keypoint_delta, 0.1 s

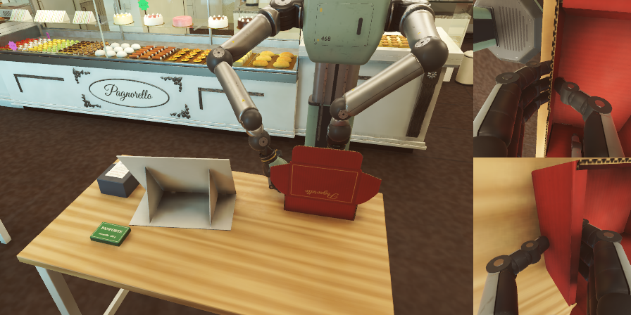R 167 809 990, 45 88 -13, 85 -47 -22, 9, tips 0 -12 141, 23 15 145, 0 15 145, -23 15 145. L 336 787 1028, 4 99 16, -25 17 -95, 0, tips 0 9 144, 23 -5 146, 0 -5 146, -23 -5 146. Base. Camera 1642, -2 55 83, 100 3 0

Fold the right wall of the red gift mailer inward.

R516497495480506507467519510t500512496i500488495m500486494r500487495 L500505500501499501502499501t500478488i500516492m500516491r500517491 B500500500
